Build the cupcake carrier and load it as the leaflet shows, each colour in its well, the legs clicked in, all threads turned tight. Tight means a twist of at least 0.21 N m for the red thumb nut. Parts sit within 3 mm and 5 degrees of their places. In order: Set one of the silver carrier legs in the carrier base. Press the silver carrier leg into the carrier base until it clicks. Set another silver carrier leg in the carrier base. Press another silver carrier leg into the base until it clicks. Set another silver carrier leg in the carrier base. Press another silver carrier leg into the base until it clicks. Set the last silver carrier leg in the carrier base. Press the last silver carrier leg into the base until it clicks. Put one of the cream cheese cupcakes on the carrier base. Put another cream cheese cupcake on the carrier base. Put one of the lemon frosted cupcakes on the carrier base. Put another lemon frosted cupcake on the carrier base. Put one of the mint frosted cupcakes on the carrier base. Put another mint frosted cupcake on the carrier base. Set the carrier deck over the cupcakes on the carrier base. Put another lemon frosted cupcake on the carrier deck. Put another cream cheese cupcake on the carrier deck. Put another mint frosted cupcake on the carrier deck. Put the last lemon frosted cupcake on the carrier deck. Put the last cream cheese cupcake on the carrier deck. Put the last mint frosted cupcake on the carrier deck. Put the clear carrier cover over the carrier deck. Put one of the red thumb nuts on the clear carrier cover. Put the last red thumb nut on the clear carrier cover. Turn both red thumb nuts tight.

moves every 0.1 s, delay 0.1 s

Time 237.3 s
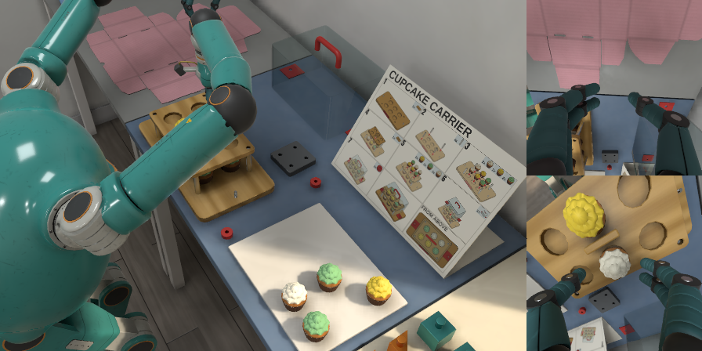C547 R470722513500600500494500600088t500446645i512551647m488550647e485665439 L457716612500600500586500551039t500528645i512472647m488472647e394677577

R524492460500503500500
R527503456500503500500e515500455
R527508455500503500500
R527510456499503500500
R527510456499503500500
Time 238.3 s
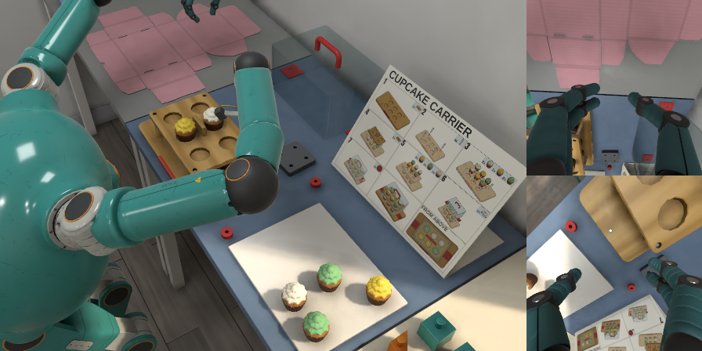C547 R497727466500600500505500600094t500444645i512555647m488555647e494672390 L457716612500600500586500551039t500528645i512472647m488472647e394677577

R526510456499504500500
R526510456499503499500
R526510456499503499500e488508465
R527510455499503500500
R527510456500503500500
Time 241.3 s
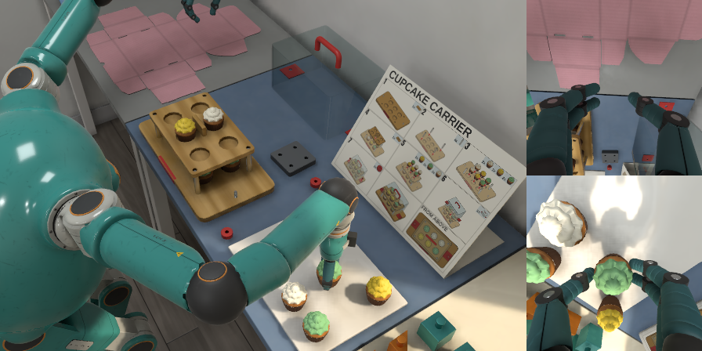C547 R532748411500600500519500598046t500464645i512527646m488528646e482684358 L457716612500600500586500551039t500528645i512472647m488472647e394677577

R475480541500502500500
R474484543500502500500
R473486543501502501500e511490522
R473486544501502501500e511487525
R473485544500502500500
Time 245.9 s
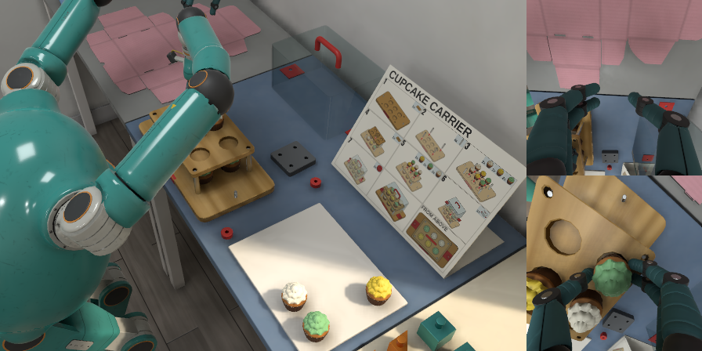C547 R459735534500600500539500592052t500462645i512530646m488531646e474673461 L457716612500600500586500551039t500528645i512472647m488472647e394677577

R502468498t500480500i500525500m500524500
R508462490t500486500e499481489
R516465480t500494500e506480479
R524478469500499500500i500504500m500504500e518487469
R531493461e526494461
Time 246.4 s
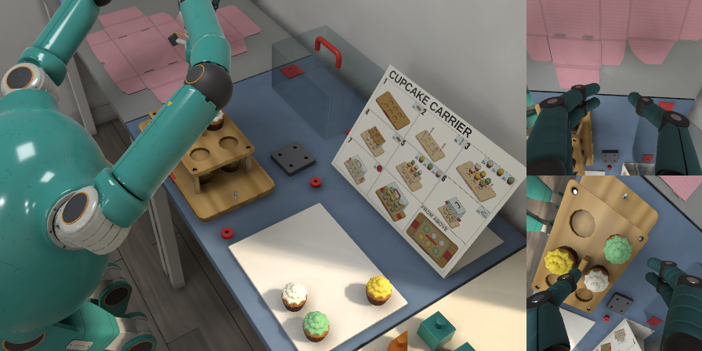C547 R465719525500600501539499592093t500444645i512555646m488554646e477665452 L456716612500600500586500551039t500528645i512472647m488472647e394677577

R534501458499499500500e527498458
R534506457499499500500e525501457
R533507458500499500500e522502457
R533508458500499500500e519504457
R533508458499499500500e516506458
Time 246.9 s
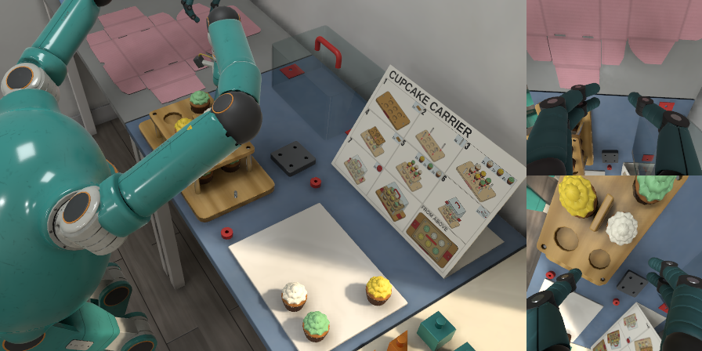C547 R483721502500600501537499593094t500444645i512555647m488555647e490665428 L457716612500600500586500551039t500528645i512472647m488472647e394677577

R533508458499499500500e513507458
R533508458e510507458
R533508458500499499500
R533508458
R533508458499499500500
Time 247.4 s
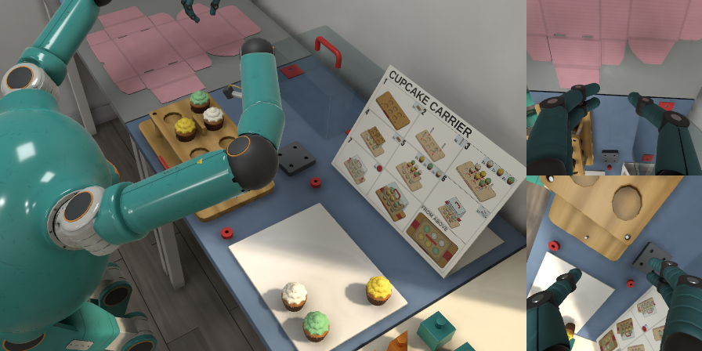C547 R501726478500600501535499594094t500444645i512555647m488555647e495670404 L457716612500600500586500551039t500528645i512472647m488472647e394677577

R533508458499499500500
R533508457499499500500e498508465
R533508457e496507467
R533507458500499499500e495508469
R533508458e495509471
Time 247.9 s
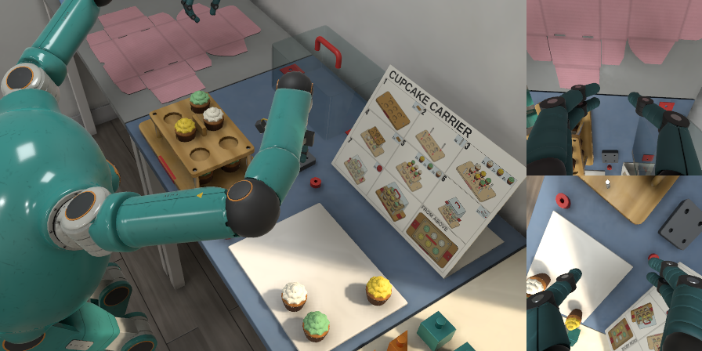C547 R516730457499600500534500594094t500444645i512555647m488555647e494674389 L457716612500600500586500551039t500528645i512472647m488472647e394677577

R533508458500499500500e495510474
R532509457499499500500e494508477
R532509457499499499500e494507480
R533507458
R533508458500499500500
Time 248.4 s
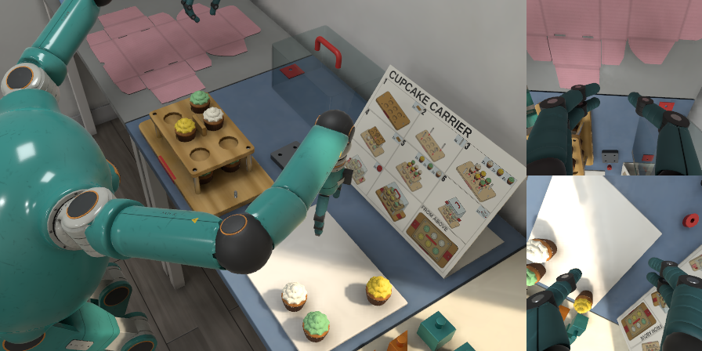C547 R536735432500600500532500595094t500444645i512555647m488555647e491679373 L457716612500600500586500551039t500528645i512472647m488472647e394677577

R533509458
R532509458499499500500
R532508458499499499500
R531508459500499499500e500502499
R526508465e502502502
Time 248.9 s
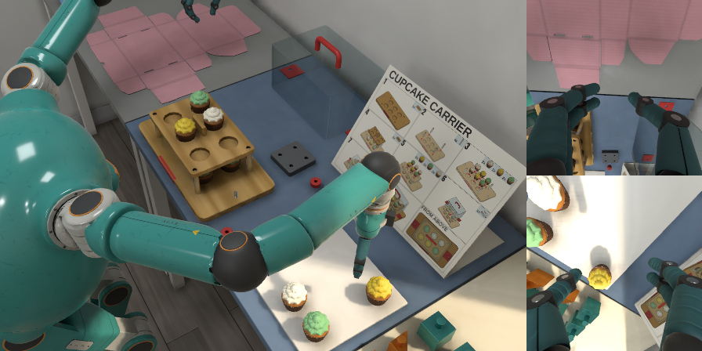C547 R553740408499600500530500595094t500444645i512555647m488555647e490683370 L457716612500600500586500551039t500528645i512472647m488472647e394677577

R520506474
R511504486
R504501496
hold
R500500500499499500500
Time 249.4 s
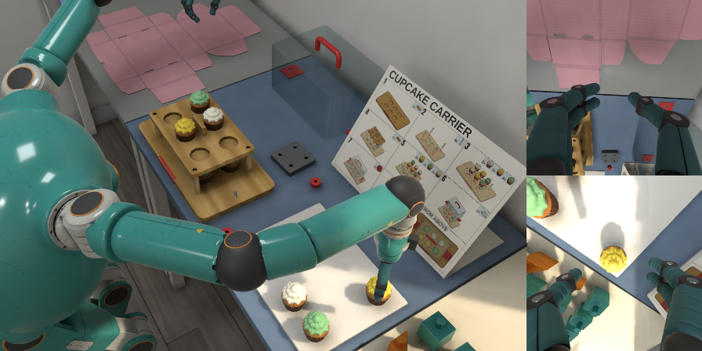C547 R559741401500600501530500596094t500444645i512555647m488555647e491684371 L457716612500600500586500551039t500528645i512472647m488472647e394677577

hold
R500500501500500500500
R499502500t500506500i500496500m500496500
R500515499t500514500i500488500m500488500
R500529498i500488500m500488500
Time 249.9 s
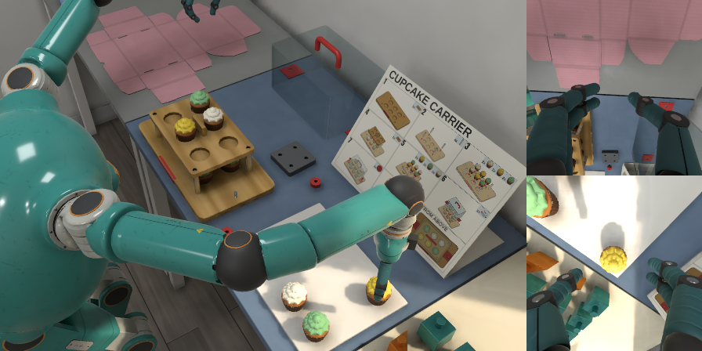C547 R558744401500600500529500596084t500450645i512551647m488551647e491685371 L457716612500600500586500551039t500528645i512472647m488472647e394677577

R500533499t500507500i500488500m500488500
R500529499t500503500i500488500m500488500
R500519500t500502500i500488500m500488500
R500509500t500505500i500488500m500488500
R500503501t500511500i500490500m500490500
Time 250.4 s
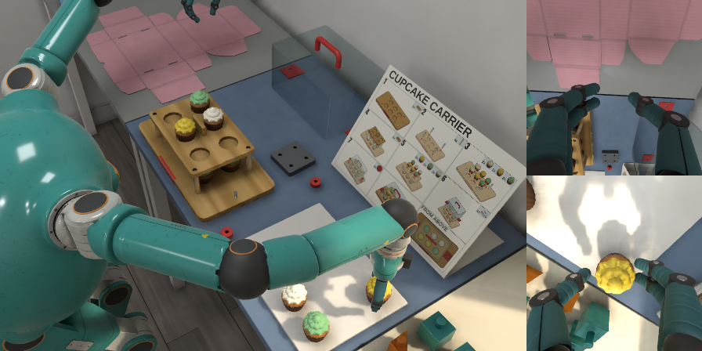C547 R558756401500600500529500596057t500459645i512533647m488533647e492689370 L457716612500600500586500551039t500528645i512472647m488472647e394677577

Rt500512500i500495500m500495500
R500500500t500508500i500499500m500499500
R500497500t500501499i500497499m500497499
R499484501t500502499i500494499m500493499
R495471505
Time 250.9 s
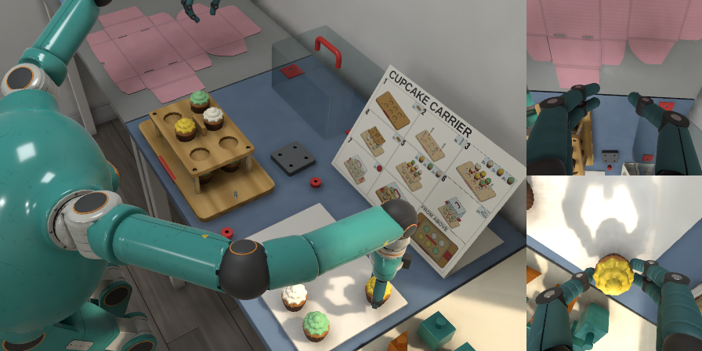C547 R558754401500600500529500596047t500465645i512528647m488528647e492688370 L457716612500600500586500551039t500528645i512472647m488472647e394677577

R484469516500499500500t500505499i500494499m500494499
R472475528t500506499i500496499e493487494
R466482535500499500500e493487495
R465486536500499500500
R464488536
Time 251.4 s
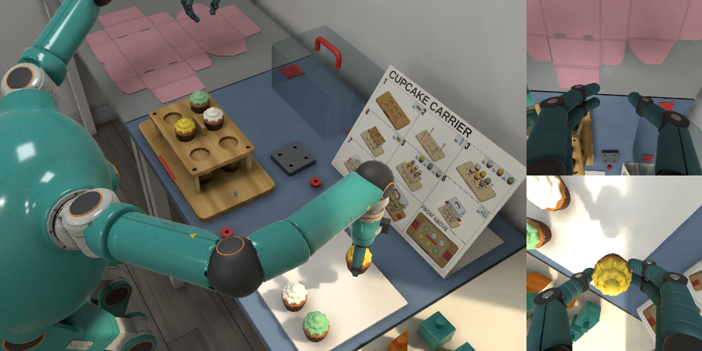C547 R544742416501600500527500596044t500465645i512526646m488527647e488682367 L457716612500600500586500551039t500528645i512472647m488472647e394677577

R464488537500499501500
R464488538500498501500
R464488538
R464488537501499500500
R464488537501498500500e504490515
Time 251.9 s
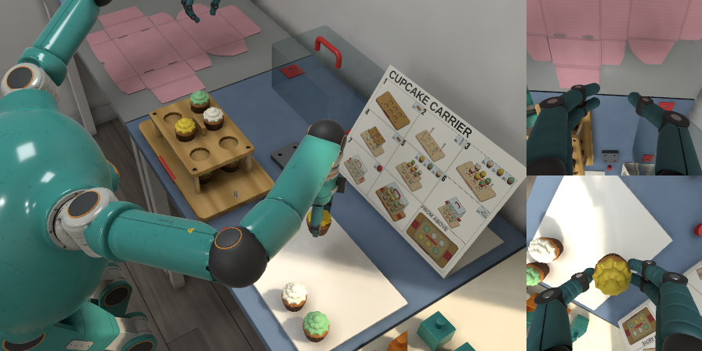C547 R525735436501600500525500597043t500466645i512526646m488526646e490680371 L457716612500600500586500551039t500528645i512472647m488472647e394677577

R464488537e505488519
R463488537500499501500e506489523
R463489537500498501500t500505499i500496499m500496499e506489525
R464489537e505488528
R464487537501499501500e504487530
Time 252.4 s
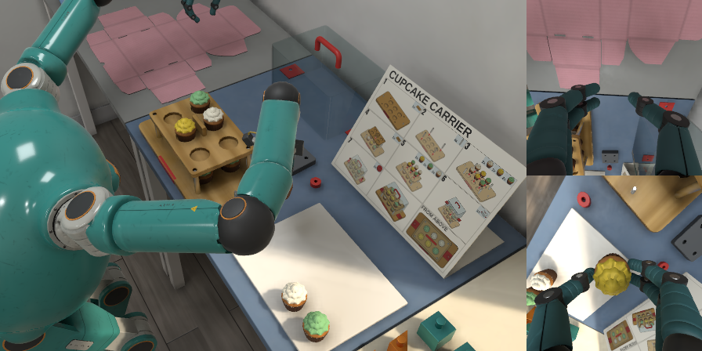C547 R505729457501600500522500597043t500466645i512526646m488526646e493673384 L457716612500600500586500551039t500528645i512472647m488472647e394677577

R463488537501499501500e503488532
R464488537501498501500e501487535
R464489537
R464488537500499500500
R463488537500499500500
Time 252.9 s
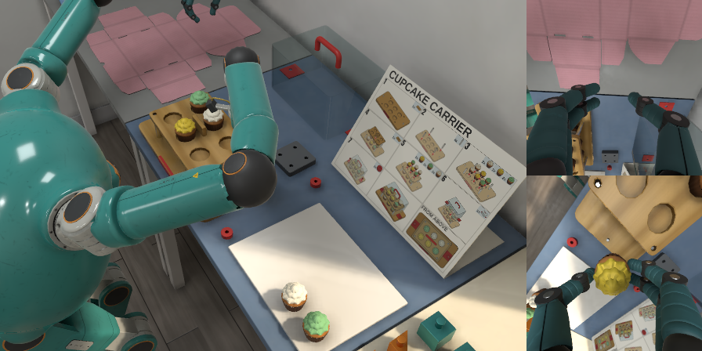C547 R486722477501600500520500598042t500467645i512526646m488525646e493666404 L457716612500600500586500551039t500528645i512472647m488472647e394677577

R463488537500498501500e492487540
R464488537e489486540
R463489536e487489541
R463489537501499500500e484490541
R463491537501498501500e481491541
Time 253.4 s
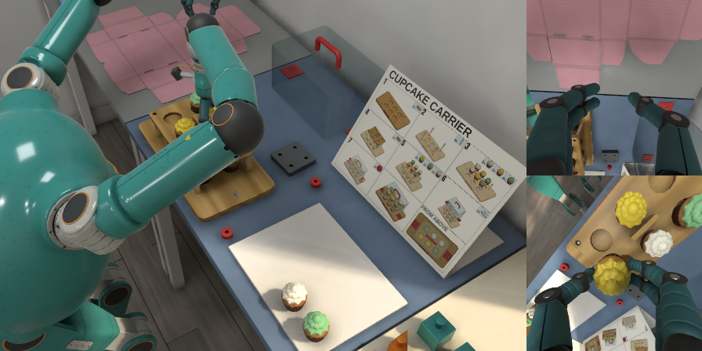C547 R466716497500600500518500598042t500467645i512526646m488525646e487660427 L457716612500600500586500551039t500528645i512472647m488472647e394677577

R463493537
R463499536500498500500
R464506536
R468520532e481507536
R474532526501499501500e486511530
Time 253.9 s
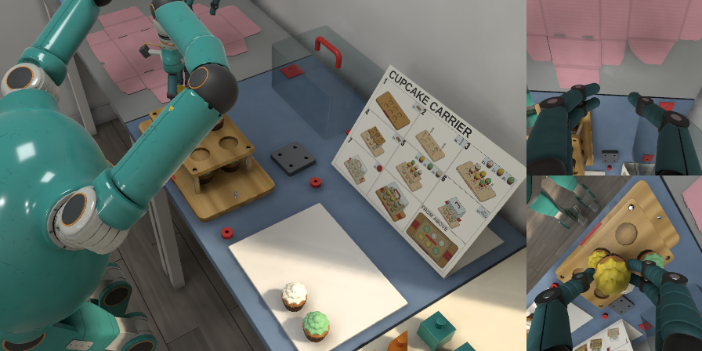C547 R447718517501600500516500599042t500467645i512526646m488525646e475659449 L457716612500600500586500551039t500528645i512472647m488472647e394677577

R483534517
R491529509
R496517504
R499506501500500500500
hold
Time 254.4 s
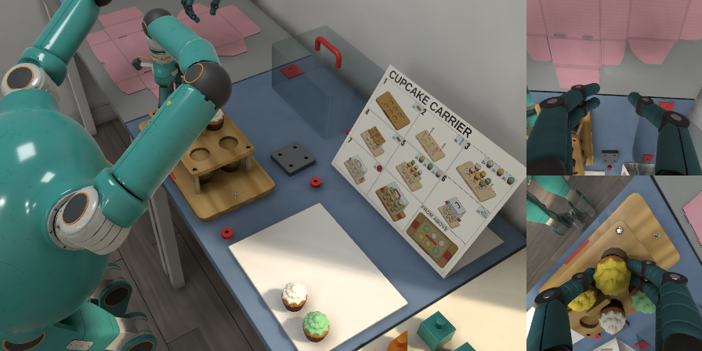C547 R442730522500600500515500599042t500467645i512526646m488525646e473665456 L457716612500600500586500551039t500528645i512472647m488472647e394677577

hold
R501503501
R501507502
R501509502
R500509501
R500507500
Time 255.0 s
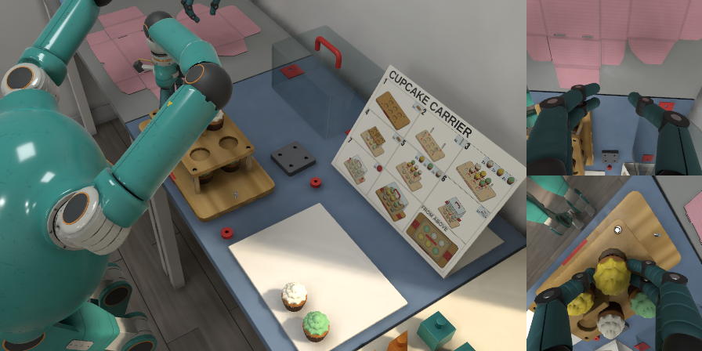C547 R442733523500600500515500599042t500467645i512525646m488525646e474667457 L457716612500600500586500551039t500528645i512472647m488472647e394677577

R500504500
R500502500
hold
hold
hold
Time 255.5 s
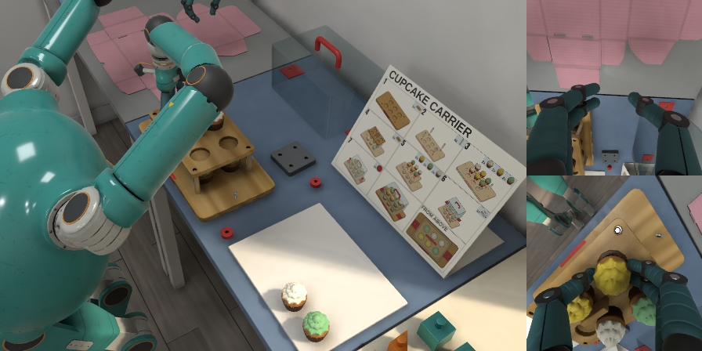C547 R442735523500600500515500599042t500466645i512526646m488525646e474667457 L457716612500600500586500551039t500528645i512472647m488472647e394677577

R500500500t500502500i500498500m500498500
Rt500499500i500499500m500499500
Rt500498500i500502500m500502500
Rt500497500i500503500m500503500
Rt500497500i500505500m500505500
R500496500t500493500i500511500m500512500
R500482500t500485500i500518500m500519500
R502467498t500480500i500524500m500524500e495484492
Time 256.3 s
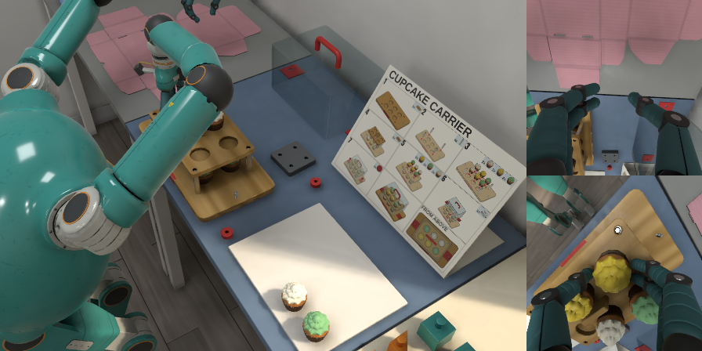C547 R442732523500600500515500599063t500457645i512537646m488537647e474666457 L457716612500600500586500551039t500528645i512472647m488472647e394677577

R507462488t500486500i500518500e500480483
R514465476e508482473
R522478465500501500500e518488464
R527492457e524495457
R528499453500501500500e524498453
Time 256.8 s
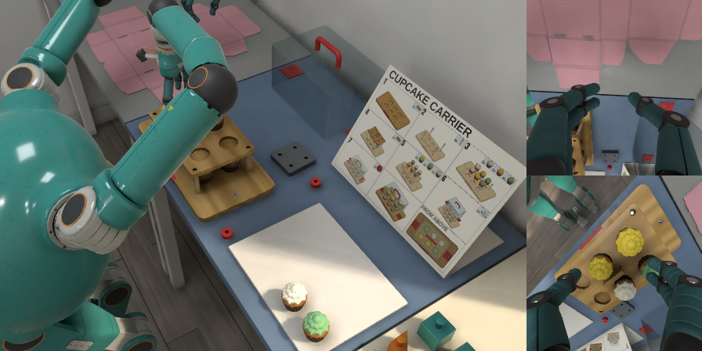C547 R451717509500600501516499599094t500444645i512554646m488555647e480658440 L457716612500600500586500551039t500528645i512472647m488472647e394677577

R528502452e522501452
R528504453499501499500e519503451
R528508454499501499500e516506451
R528510454499501500500
R529510454499502500500
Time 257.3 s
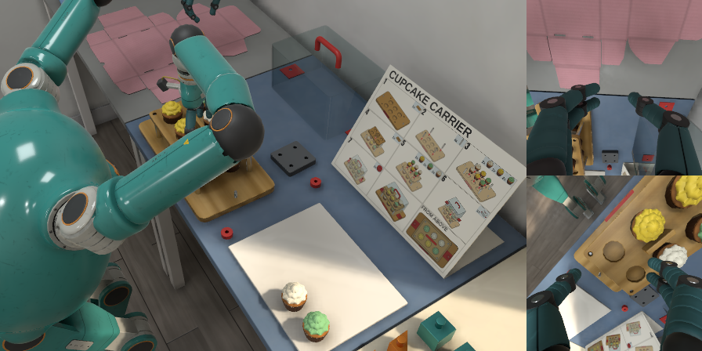C547 R465721482500600501517499598094t500444645i512555646m488555647e490661412 L457716612500600500586500551039t500528645i512472647m488472647e394677577

R528511454
R528511454e502513448
R528510454500501499500e497513447
R528510454e494516448
R528511453499501500500e491517450
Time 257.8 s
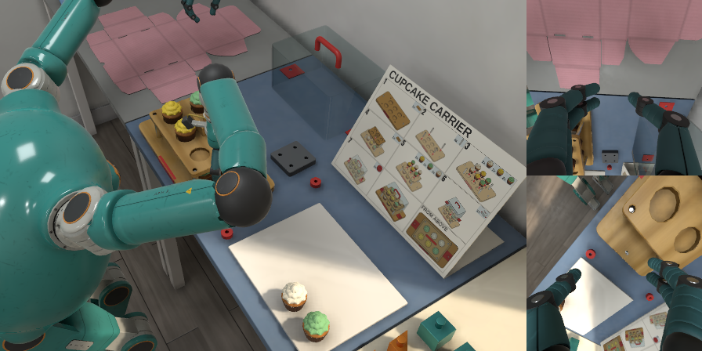C547 R480727457500600501519499598094t500444645i512555646m488555647e490669383 L457716612500600500586500551039t500528645i512472647m488472647e394677577

R528511453499501500500
R528511453499501499500
R528511453499502499500
R528510453
R528510454499501500500
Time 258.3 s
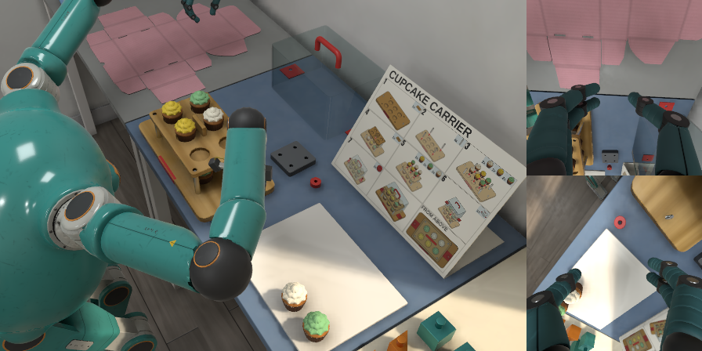C547 R495733431500600501522499598094t500444645i512555646m488555647e481679358 L457716612500600500586500551039t500528645i512472647m488472647e394677577

R528511453499501500500
R527511453
R527511453499501499500
R527510455
R523509462499501499500
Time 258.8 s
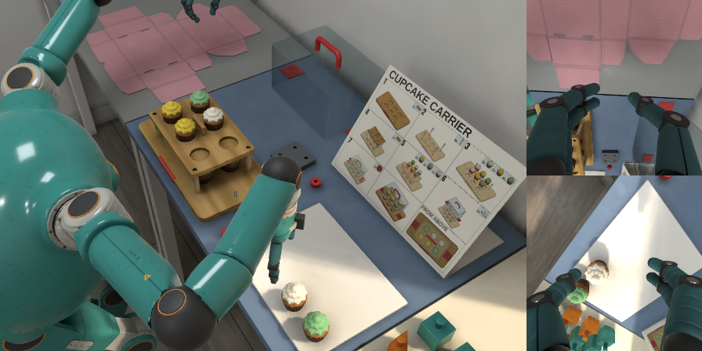C547 R509739406500600500523500597094t500444645i512555646m488555647e468685344 L457716612500600500586500551039t500528645i512472647m488472647e394677577

R517508471e490507491
R509505484500501500500
hold
hold
hold
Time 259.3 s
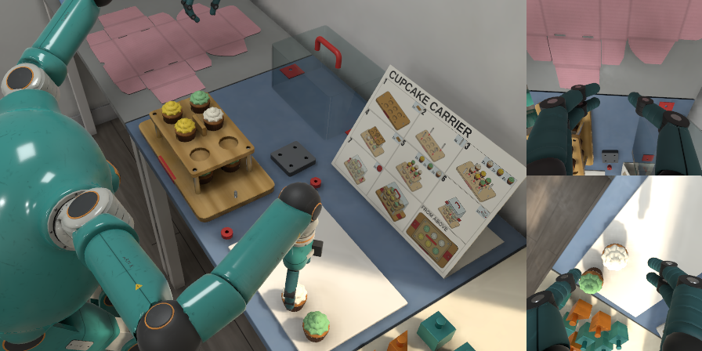C547 R514741398500600501524500597094t500444645i512555646m488555647e466687342 L457716612500600500586500551039t500528645i512472647m488472647e394677577

R500500500
R500503500t500507500i500495500m500496500
R499515501t500515500i500488500m500488500
R498528501t500513500i500488500m500488500
R499533501i500488500m500488500
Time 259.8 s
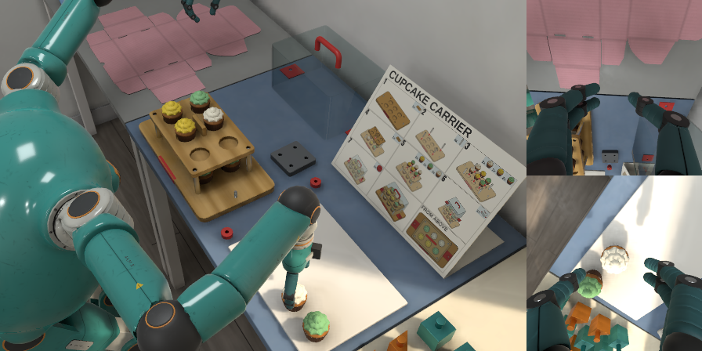C547 R513748398500600500524500597073t500455645i512545646m488546646e466687342 L457716612500600500586500551039t500528645i512472647m488472647e394677577

R500529500i500488500m500488500
R500519500t500503500i500488500m500488500
R500510500t500505500i500488500m500488500
Rt500511500i500495500m500494500
Rt500512500i500495500m500495500
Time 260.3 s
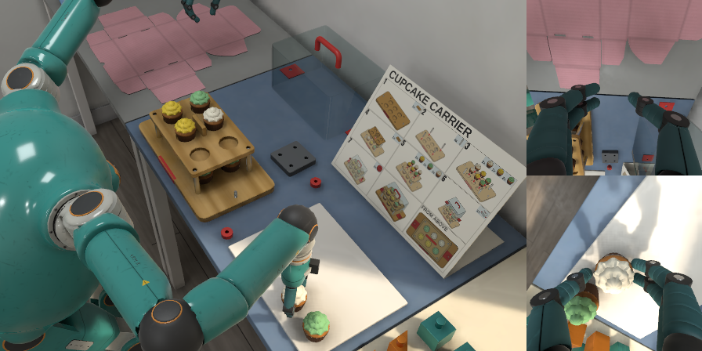C547 R513757398500600500524500597050t500463645i512530647m488530647e466687342 L457716612500600500586500551039t500528645i512472647m488472647e394677577

Rt500504500i500499500m500499500
R500497500t500500499i500496499m500496499
R499484502t500502499i500494499m500494499
R498471506
R492471521t500505499i500495499m500495499
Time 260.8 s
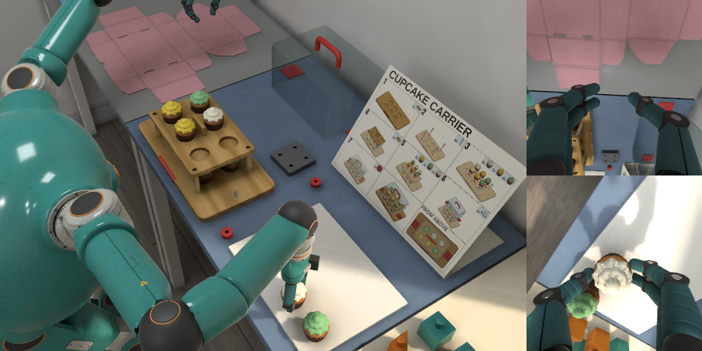C547 R513750399500600500524500597047t500464645i512528646m488528646e466687342 L457716612500600500586500551039t500528645i512472647m488472647e394677577

R487477537499501500500t500506499
R484484546499502500500
R483488549
R483489549501501501500e525488529
R482489549501501501500
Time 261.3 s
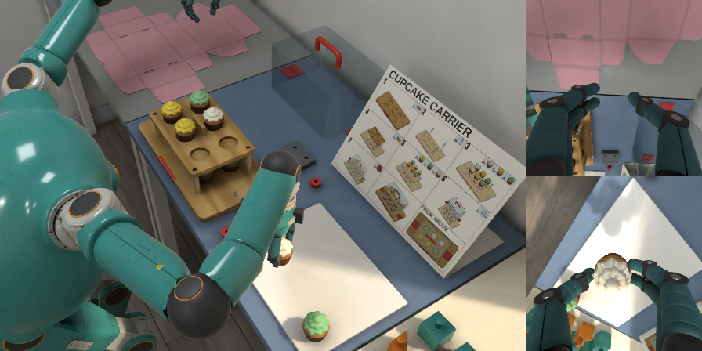C547 R505741423500600499526501596045t500465645i512527646m488527646e478682354 L457716612500600500586500551039t500528645i512472647m488472647e394677577

R482488549501502500500
R482490549
R483489548501501500500
R482489548
R482489549501502501500e514485545
